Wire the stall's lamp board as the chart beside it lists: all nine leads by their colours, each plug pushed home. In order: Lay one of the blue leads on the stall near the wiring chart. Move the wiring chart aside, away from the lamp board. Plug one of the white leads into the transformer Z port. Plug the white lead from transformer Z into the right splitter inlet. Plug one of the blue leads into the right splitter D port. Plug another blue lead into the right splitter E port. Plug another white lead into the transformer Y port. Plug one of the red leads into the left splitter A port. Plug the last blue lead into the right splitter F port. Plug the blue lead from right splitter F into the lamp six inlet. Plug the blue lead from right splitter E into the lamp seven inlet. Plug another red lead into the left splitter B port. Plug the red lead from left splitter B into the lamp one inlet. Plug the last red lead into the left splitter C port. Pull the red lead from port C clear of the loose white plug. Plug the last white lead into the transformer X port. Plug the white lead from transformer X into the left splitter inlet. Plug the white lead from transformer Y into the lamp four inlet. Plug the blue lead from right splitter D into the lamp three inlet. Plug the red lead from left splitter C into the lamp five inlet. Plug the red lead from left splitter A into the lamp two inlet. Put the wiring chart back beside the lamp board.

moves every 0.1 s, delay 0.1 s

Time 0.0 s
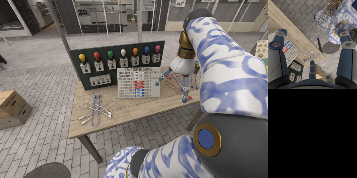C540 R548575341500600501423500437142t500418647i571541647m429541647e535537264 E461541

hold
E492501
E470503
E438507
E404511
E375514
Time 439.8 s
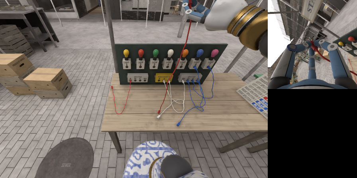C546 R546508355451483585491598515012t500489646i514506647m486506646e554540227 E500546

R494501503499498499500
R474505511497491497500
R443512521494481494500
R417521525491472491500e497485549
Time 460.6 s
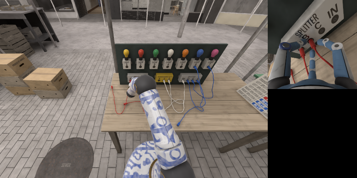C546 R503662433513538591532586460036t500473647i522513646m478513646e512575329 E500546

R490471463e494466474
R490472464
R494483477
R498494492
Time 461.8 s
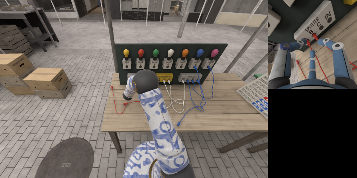C546 R501653419517540590528586457036t500474647i522513646m478513646e512563320 E500546

R519516494492516509500e514503508
R520521489489520511500e516504509
R518525483486522514500e519504510
R513528478483523517500e523504511
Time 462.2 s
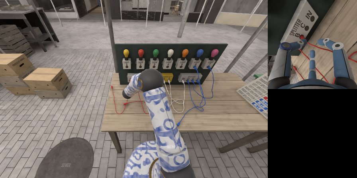C546 R510662414531556577501580441036t500474647i523513646m478513646e518564324 E500546

R506528473480523520500e525505510
R496525470479522522500e526505509
R487520469478520523500
R479514471479518524500
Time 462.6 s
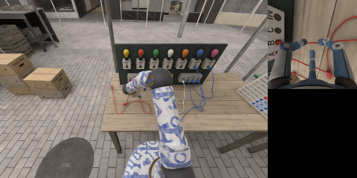C546 R508675400528586542454551427036t500474647i523513646m478513646e528566327 E500546

R474506475481515524500
R472499480484512523500e523503504
R475495486487509520500e518503503
R480494491491506515500
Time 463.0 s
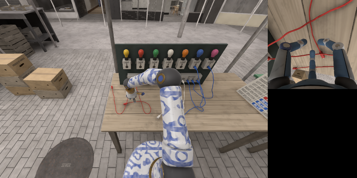C546 R498676392507597522433521429036t500474647i523513646m478513646e537567329 E500546

R488495495495503509500
R495497498498501504500
hold
hold
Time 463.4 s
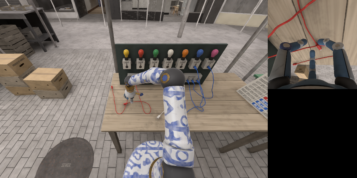C546 R494674390500598518430513430036t500474647i523513646m478513646e539568329 E500546

R500518503500499500500t500503499i499499500m502499500
R500534505500498500500i498499499m502498499
R500534506t500508497i492495497m508495497
R500522504500499500500t500500501i500500501m500499500
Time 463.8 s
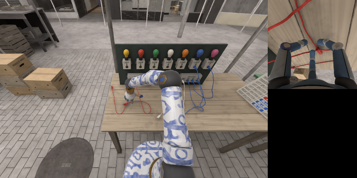C546 R494686392500599517431512428026t500479645i518510645m482510645e538574333 E500546

R500514501t500504499i494497498m506497498
R500511501t500498502i502501502m498502502
R500507500t500499501i501501501
Rm497504502
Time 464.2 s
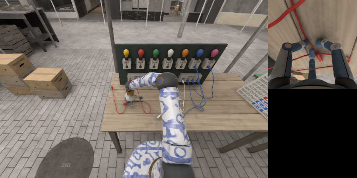C545 R494689393500599517431512428025t500478647i516509644m481509646e537577335 E500546

Rt500505500i500500502m503500501
R500503500t500506500
Rt500506499m505499500
Rt500506499i499500502m506498500
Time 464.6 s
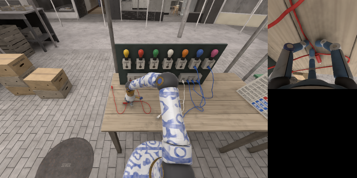C545 R494689393500599517431512428020t500482647i515508645m483508647e537577335 E500546

Rt500506500m506498500
Ri499500502m506498500
Rt500506500i499500502m506498500
Rt500507499i498499501m507497499
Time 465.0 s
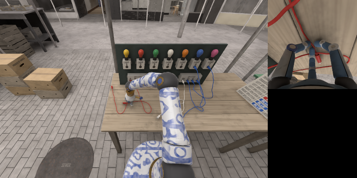C545 R494689393500599517431512428012t500487648i512507645m487506647e537577335 E500546

Rt500502499i498499501m507497499
R500504500i498498501m507497499
Ri498498501m506497499
Ri497499501m506498499
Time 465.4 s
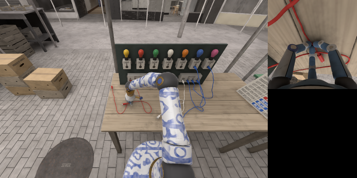C545 R494689393499598517432512428004t500488647i509504646m493503647e537577335 E500546

Ri497499501m506498500
Ri497499501m506498500
Ri496498500m506498499
Ri495498500
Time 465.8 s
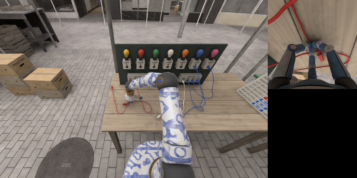C545 R494688393499598518432512428001t500488647i507503647m494501648e537577335 E500546

R502502500i494498499
R502496500i494497499m506499498
R502494501t500507497i491496495m512495494
Rt500513494i484492489m519491488
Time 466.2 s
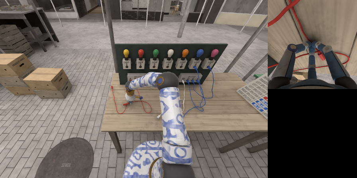C546 R494687393500599517432512428000t500488647i506502648m494501649e538576334 E500546

R500498500t500517491i478489483m525488482
hold
hold
hold
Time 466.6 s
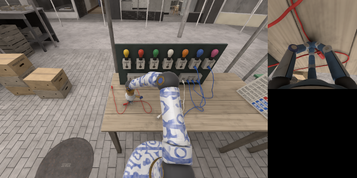C546 R494687393500599517432512428000t500491646i505501647m495500648e538576334 E500546

R506500480495501500500
R511501460490501500500i480490484m521490483
R515500450488501500500t500514493i480490486m523489484
R515501450488502500500t500515492i479490485m524489483
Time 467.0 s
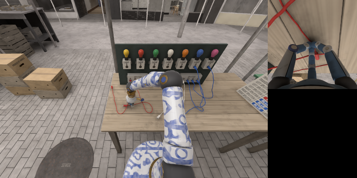C546 R498687379500600507431505428000t500491646i505501647m495500648e542572332 E500546

R514501451492504500500
R513500450496505500500
R512500449499506500500
R512500453499505500500t500514492
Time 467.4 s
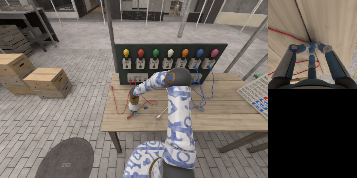C546 R504687356500600501425500434000t500491646i505502647m495501648e544563325 E500546

R508500470499503500500t500505495i489495491m514495490
Rt500489499i508506498m494506497
Rt500483500i521513499m479514499
R500500500t500480502i521513501m478515500
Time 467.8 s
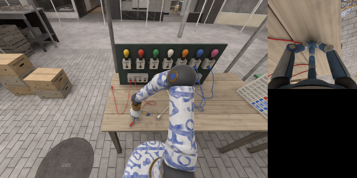C546 R505687351500600501424500435012t500483645i511506645m490505646e543559322 E500546

Rt500486501m483511501
hold
Rt500497500i503502500
hold
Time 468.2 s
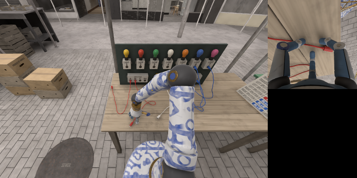C546 R505687351500600500424500435047t500468646i527516647m473516647e543559322 E500546

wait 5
R500497500
R500485500
R500471500t500502500i497499500m502498500
R500458500t500505500i495498500m504497500
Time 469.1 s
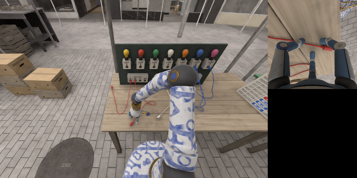C546 R505683351500600500424500435047t500468646i528516647m473516647e545556319 E500546

R500454500i495497500
R500468500t500501500i499499500m501500500
R500487500t500504499i494496498m506497498
Rt500501500i499499500m501499500
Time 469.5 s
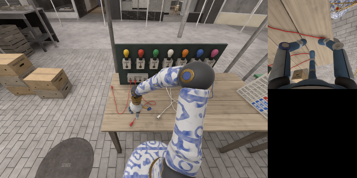C545 R505669351500600501424500435039t500472646i523513647m476514647e548549311 E500546

Rt500504499i494496498m506497498
Rt500500501i501501501m499501501
R500500503501499500500
R501500510503496500500i503502501
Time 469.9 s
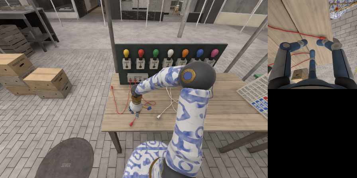C546 R505669351500600501424500435033t500475647i521512646m479512646e548549311 E500546

R502499519507492500500
R502498528512486501500
R501496537516481501500
R500493545519476500500
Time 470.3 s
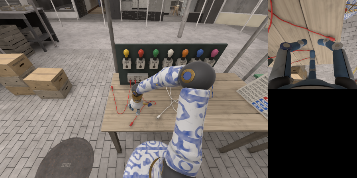C546 R506668363497599515438510422035t500474647i522513647m478513647e548550312 E500546

R498489550522471499500e504501501
R495484552525466498500e505501501
R491480552527461497500
R487477548528456494500
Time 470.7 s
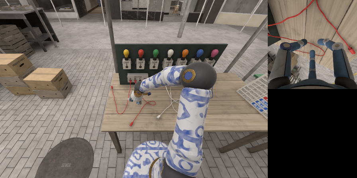C546 R503662385486590542480539410035t500475647i522513647m478513647e550551313 E500546

R484475540528452492500
R482475530528449490500
R482478519527446487500
R483483506525443485500
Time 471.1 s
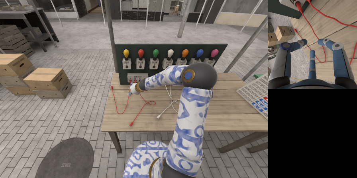C546 R494652398459574554553567449035t500475647i522513647m478513647e551551313 E500546

R480490495522442489500e510508506
R468500485514444499500e516523521
R465510478505447507500e516535531
R473517469499449509500e511541534
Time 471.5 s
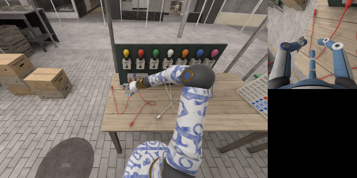C546 R482652392431568527571570506035t500475647i522513647m478513647e554558320 E500546

R490522462497452507500e509543532
R508525459495455505500e508542529
R521528459494458502500e505541526
R530528462492462500500e503540522
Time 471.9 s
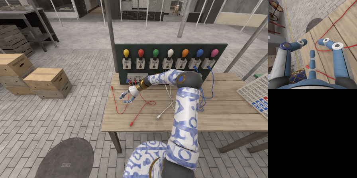C546 R484663372429563469548576545035t500475647i522513647m478513647e557575331 E500546

R536526466491467499500e501538518
R538523472491471498500e500535515
R537519476491476497500e498530513
R532515481491480496500e498525509
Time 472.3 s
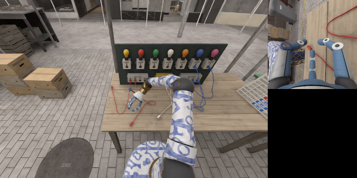C546 R498671362446560441533580550035t500475647i522513647m478513647e558588337 E500546

R526511486493485497500e498520507
R519508491495489498500e496515506
R511504495497493498500e496509504
R504501498
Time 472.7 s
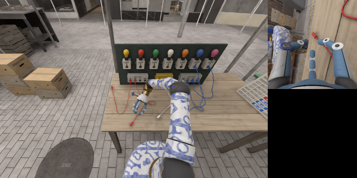C546 R507675357459556428527583549035t500475647i522513647m478513647e558594339 E500546

R501500499
hold
hold
R491507488499502500500
R482514476499504500500
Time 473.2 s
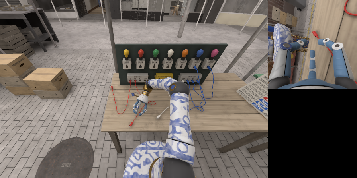C546 R507675357459556428528583549035t500475647i522513647m478513647e558594339 E500546

R478518470500504500500
R479517473501504500500
R487511483
R495503493
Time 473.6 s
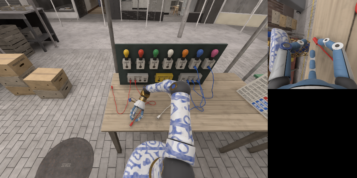C546 R498682345455556430530583547035t500475647i522513647m478513647e558592339 E500546

hold
hold
R498507496500501500500
R497514492500502500500
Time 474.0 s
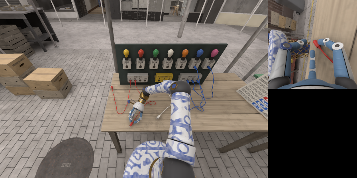C546 R498682345455556431530583547035t500475647i522513647m478513647e558592339 E500546

R498515493
R499513497
R500511500
R500511500
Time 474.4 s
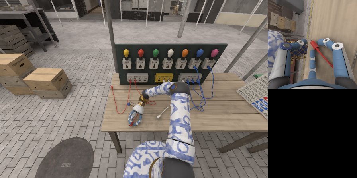C546 R497688343454556431531583547033t500475647i522510646m478510646e558595340 E500546

Rt500503500i498502501m502502501
Rt500506500i496504502m504504502
R499505498i495505502m505505502
Rt500506500i494504501m506504501
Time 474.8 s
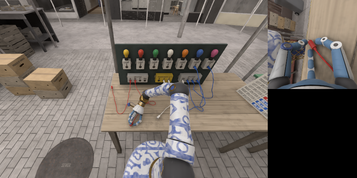C546 R497690343454556432531583547027t500479647i520504646m479504646e558596340 E500546

Rt500506500i494504501m506504501
Rt500506500i494504501m506504501
Rt500506500i494504501m506504501
Rt500501500i494504501m506504501
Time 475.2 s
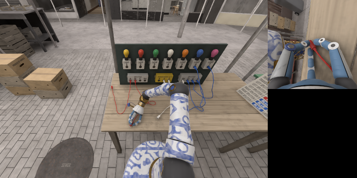C546 R497690343454556431531583547015t500485647i515502646m484502646e558596340 E500546

Rt500500499i494503500m502506500
Rt500504498i497504499m505504499
Rt500508497i494502498m508502498
R500503499m508502498
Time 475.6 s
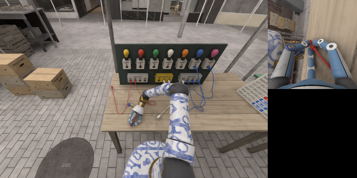C546 R497690343454556431531583547012t500486647i513502646m485502646e558596340 E500546

R500502499
R500495499
R500486500i494501498
R500474500e505483494
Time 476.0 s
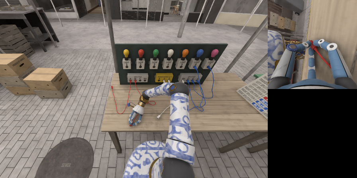C546 R497686343454556431531583547010t500490646i514505647m486505647e558594339 E500546

R500464500t500502499i493498497m507498497
R500459500
R500458500
R500459500m507497497
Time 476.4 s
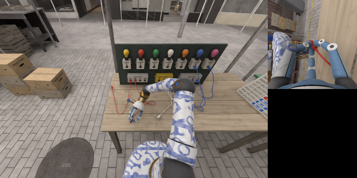C546 R497672343454557432532582547010t500490646i514505647m486505647e560583335 E500546

R500462500t500501500
R500476500i492498497
R500491500i492498496
hold
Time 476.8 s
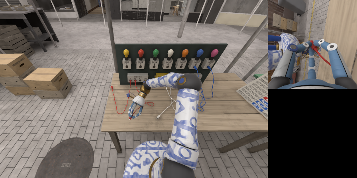C546 R497661343454557432532582547011t500490646i513505647m486505647e560576331 E500546

hold
hold
R500521502
R500543505e500533516
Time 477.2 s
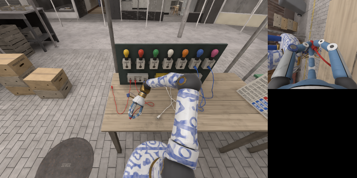C545 R497664343454556431531583547010t500490646i513505646m486505647e559578333 E500546

R500553506
R500551506500500500500
R500539503m507497496
R500526501
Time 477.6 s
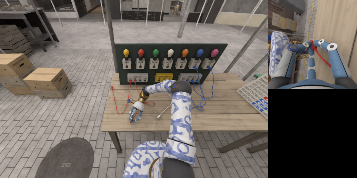C546 R497684345454555430531584546010t500490646i513505646m486505647e558594339 E500546

R500515500
R500509499i494499498m506498498
R500504500t500501500i498500500m502499500
Rt500499500i501500500m500501500
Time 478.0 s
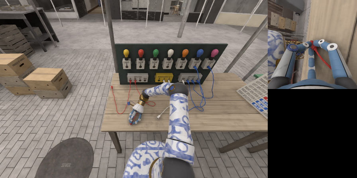C546 R497689345454555431531583546011t500489646i513505647m485505647e558597340 E500546

Rt500498500i501500500m499501500
Rt500497500i502501500m499501500
Rt500497500m498501500
Rt500493500i504503500m496503500
